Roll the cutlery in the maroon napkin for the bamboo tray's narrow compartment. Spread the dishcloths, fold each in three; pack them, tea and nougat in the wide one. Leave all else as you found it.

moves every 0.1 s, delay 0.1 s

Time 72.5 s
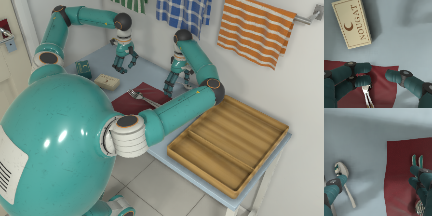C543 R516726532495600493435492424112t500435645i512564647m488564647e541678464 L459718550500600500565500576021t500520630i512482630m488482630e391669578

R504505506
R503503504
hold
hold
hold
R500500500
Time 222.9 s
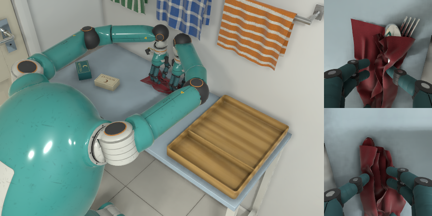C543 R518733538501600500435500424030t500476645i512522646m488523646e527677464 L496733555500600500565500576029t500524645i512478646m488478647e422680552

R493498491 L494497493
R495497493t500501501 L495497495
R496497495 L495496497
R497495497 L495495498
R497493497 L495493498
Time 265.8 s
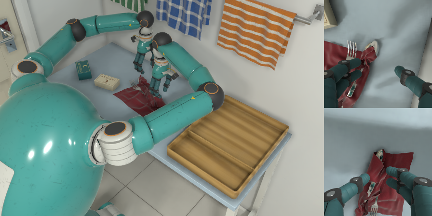C543 R498718514500600500435500424029t500476645i512522647m488522647e537671450 L481720560499600500565500576059t500539646i512462647m488463647e408675559

hold
hold
R497500503499500501500t500492500i500508500m500508500 L499500500500501500500t500499500i500501500m500501500
R494500506498500502500t500484500i500516500m500516500 L498500500500502500500t500495499i500504499m500504499
R492501509497500502500t500483500i500517500m500517500 L496501501500504500500t500497500i500504500m500503500
R490502511497500502500 L496502501500505500500t500497500i500503500
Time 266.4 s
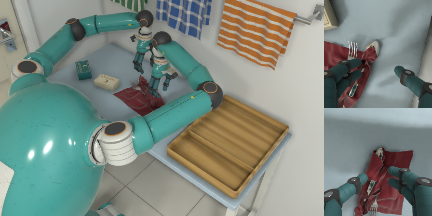C543 R496718515498600499435498424042t500470646i512529647m488529647e536671452 L480720560499600500566500575057t500537645i512463647m488464646e407674560

R490502511497500503500 L496502501500505500500t500493499i500505499m500505499
R491502511497500503500 L496503501500506500500t500498500i500502500m500502500
R491503510497500503500 L496504501500506500500t500501500
R491504509496500503500 L496504501500505500500t500503501m500499501
R493504509496500503500 L497504501500505499500
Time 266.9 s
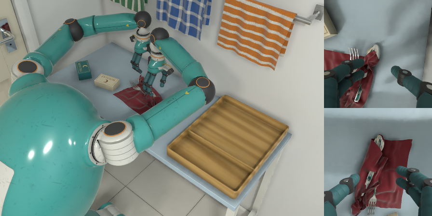C543 R491719521493599493435490424065t500458645i512540647m488540647e531672459 L478721560499600500574501567048t500533645i512468646m488468646e405675561

R494504508497500502500 L497504500500506499500
R494505507497500502500 L496505500500506500500
R495505507497500503500 L496506500500505500500
R496505506497500503500 L497506501500505500500
R496505506497500503500 L497506501500505500500
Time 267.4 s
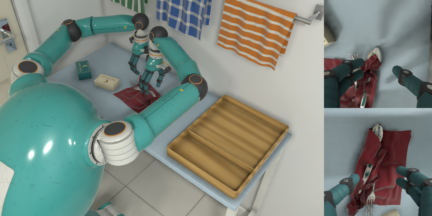C543 R487721525488598486436481425065t500458645i512540647m488540647e526674465 L476724561500600500580500559051t500535646i512467647m488467647e402677561

R497506505497500503500 L497506500500506500500
R498508505497500503500 L497507500500506500500
R499509505496500503500 L497508500500505500500
R500509504496500503500 L496510500500505500500
R500510503498500502500 L497511501500505500500
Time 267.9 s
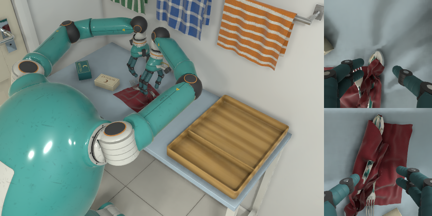C543 R486725528482596479437472427065t500458645i512540647m488540647e521677469 L474727561500600500586500551051t500535646i512467647m488467647e400679562

R500510502499500502500 L498512501500505500500
R500510501499500501500 L499512500
R500510500 L500511500
R500508500 L500508499
R500506500 L500506499
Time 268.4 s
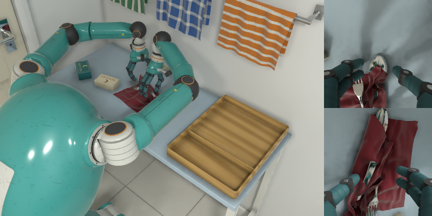C543 R486730528480595476438469428065t500458645i512540647m488540647e520680471 L473734561500600500589500545051t500535646i512467647m488467647e399682562

L500504500
hold
hold
hold
hold
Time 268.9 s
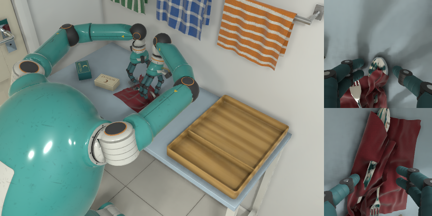C543 R486732528480595476438469428065t500458645i512540647m488540647e520681470 L473735561500600500589500545051t500535646i512467647m488467647e399682562

R499501499 L500502500
R499502498 L500503500
R499503498 L500503500
R499504498 L500503500
hold
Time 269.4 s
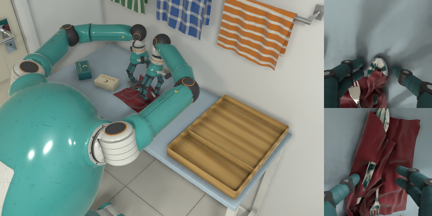C543 R485733528480595476438469428065t500458645i512540647m488540647e520682470 L473736561500600500589500545051t500535646i512467647m488467647e399683562

hold
Li500499500m500499500
Rt500499500
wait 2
Lt500497500i500502500m500502500
Lt500495500i500505500m500505500
Lt500495500
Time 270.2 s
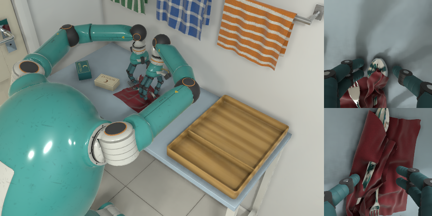C543 R485733528480595477438470427065t500458645i512540647m488540647e521682470 L473736561500600500589500545050t500534646i512467646m488467647e399683562

Rt500498501 Lt500494500i500505500m500505500
Lt500494500i500505500m500505500
Lt500494500i500505500m500505500
Lt500494500i500505500m500505500
Lt500494500i500505500m500505500
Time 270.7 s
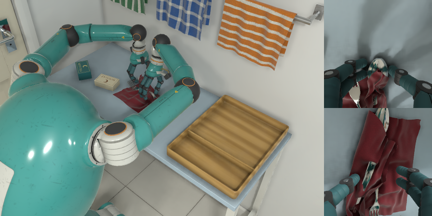C543 R485733528480595477438470427065t500458646i512540647m488540647e521682470 L473736561500600500589500545035t500526646i512474646m488474647e399683562

Lt500499500i500505500m500501500
Li500505500
Li500505500
Li500505500
Lt500497499i500501500
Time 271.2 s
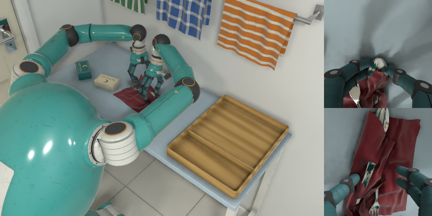C543 R485733528480595477438470427065t500458646i512540647m488540647e521682470 L473736561500600500589500545030t500524646i512480647m488474647e399683562

Lt500492498i500503499m500505499
Lt500487496i500507498m500509498
Rt500498500 Lt500486495i500509497m500511497
Lm500511497
Lt500488496i500510497m500512497
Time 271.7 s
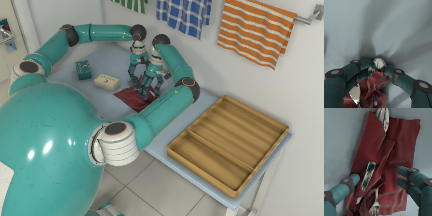C543 R485733528480595477438470427065t500458646i512540647m488540647e521682470 L473736561500600500589500545025t500521645i512482647m488475647e399683562

hold
Lt500492498i500507498m500509498
Lt500496499i500504499m500506499
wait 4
R500503500 L500501501
Rt500497500 L499501503
L499501504
L498500505
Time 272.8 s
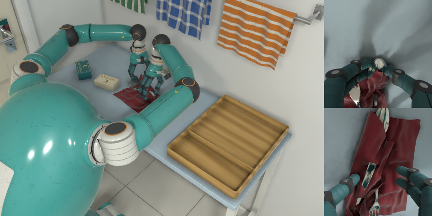C543 R485733528480595477438470427065t500458645i512540647m488540647e521682470 L473736561500600500589500545026t500521645i512482647m488475647e399683562

L497500506
L497500506t500493498i500505498m500507498
L498500506
L498500506
L497500506m500507499
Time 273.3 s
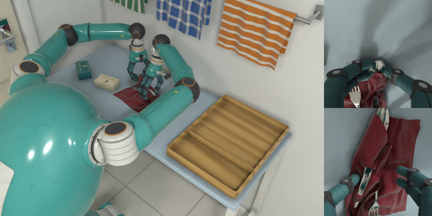C543 R485733528480595477438469427065t500458645i512540647m488540647e521682470 L472736564500600500589500545020t500518645i512486645m488476646e397683563

L497500505t500499500i500500501m500506499
Rt500497501 L498500505t500498500i500501501m500502500
L498500505t500501502i500498502m500499502
R500500500500500500500 L501500498t500499501i500502501m500502501
Lt500498501i500503501m500503501
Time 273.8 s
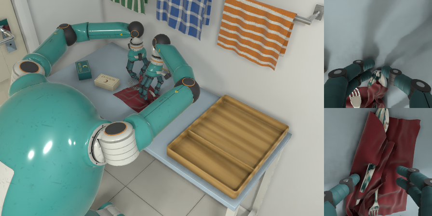C543 R485733528480595477438470427066t500458646i512540647m488540647e521682470 L470736567500600500589500545015t500515645i512486646m488481646e396682563

Lt500496500i500505500m500505500
Lt500496500i500505500m500505500
Rt500499500 Lt500496500i500505500m500505500
Lt500496500i500505500m500505500
Lt500496501i500505500m500500499
